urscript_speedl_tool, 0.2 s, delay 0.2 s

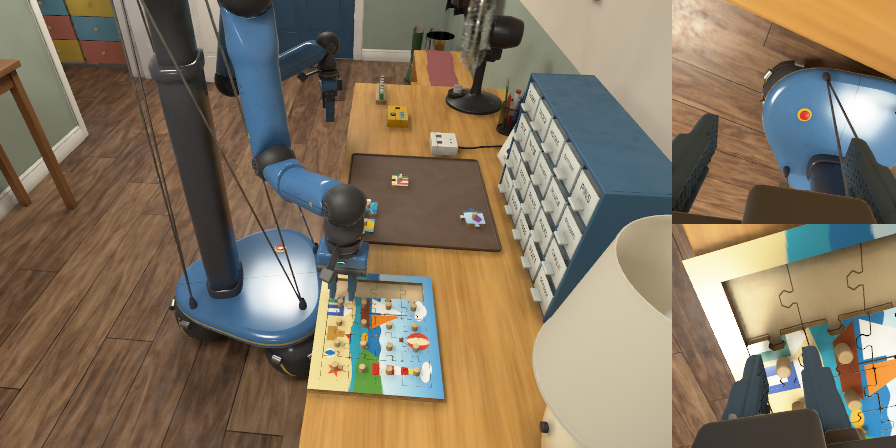R 16 703 623, 0 100 -1, 99 0 -15, 28. L -23 697 1433, 0 100 0, 13 0 -99, 94. Base. Camera 750, 0 64 77, 100 0 0

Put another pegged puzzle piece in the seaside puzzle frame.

speedl(in_tool([0.258, -0.026, 0.001, 0.00, -0.02, 1.51]), a=5) # right
rq_move(180) # right
speedl(in_tool([0.000, 0.000, 0.000, 0.00, 0.00, 0.00]), a=5) # left
rq_move(0) # left
set_base([0.000, 0.000, 0.00])
